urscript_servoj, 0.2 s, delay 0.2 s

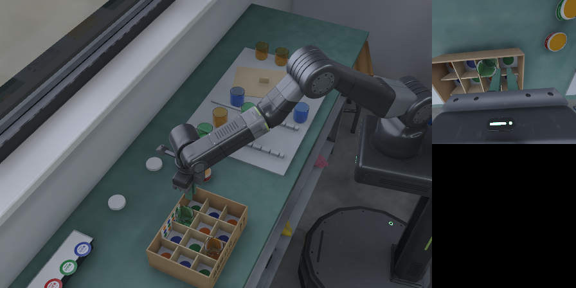R joints -39 65 46 -1 69 48, 640 376 938, 0 -1 -100, -17 -99 1, 11. Torso joints 535. Base. Camera 310 1194 2066, 20 -66 -72, -96 -28 -1
servoj([-0.6720, 1.1398, 0.8054, -0.0090, 1.2022, 0.8432])
rq_move(228)
set_torso([0.535])
set_base([0.000, 0.000, 0.0000])

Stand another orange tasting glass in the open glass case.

servoj([-0.5591, 1.0139, 1.0824, -0.0123, 1.0531, 0.7332])
set_base([0.000, 0.000, 0.0001])
